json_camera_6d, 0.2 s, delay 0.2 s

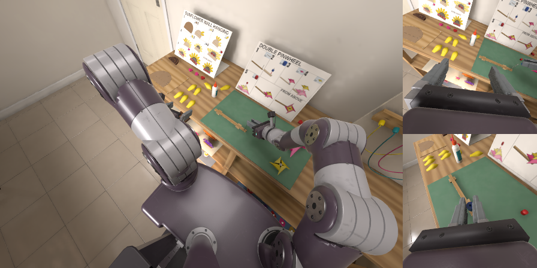R 263 -60 815, -33 -41 85, 91 -36 19, 17. L -98 -117 717, 43 -42 80, 88 39 -27, 94. Base. Camera 794, 0 -48 -88
{"right": {"position": [0.263, -0.060, 0.815], "rotation": [-0.229, -0.839, -0.493, 0.914, -0.359, 0.187], "gripper": 0.017}, "left": {"position": [-0.098, -0.117, 0.717], "rotation": [0.202, -0.818, -0.539, 0.881, 0.392, -0.265], "gripper": 0.094}, "base": [0.000, 0.000, 0.000]}

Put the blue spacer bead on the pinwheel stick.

{"right": {"position": [0.262, -0.056, 0.814], "rotation": [-0.229, -0.841, -0.491, 0.913, -0.360, 0.191], "gripper": 0.000}, "left": {"position": [-0.098, -0.117, 0.717], "rotation": [0.203, -0.817, -0.540, 0.881, 0.393, -0.264], "gripper": 0.094}, "base": [0.000, 0.000, 0.000]}
